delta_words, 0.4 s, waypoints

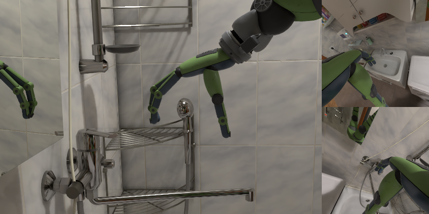R 50 197 785, -17 98 5, -95 -18 27, 118, tips 15 -28 141, 23 111 143, 6 110 144. L 227 47 59, 0 100 0, 77 0 63, 118, tips 15 27 141, 23 -110 144, 6 -110 144. Camera 531, -1 20 98, 100 3 0

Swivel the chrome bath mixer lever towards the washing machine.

R right 16 up 12 near 6 tipaway 0t500500500i500500500 L right 0
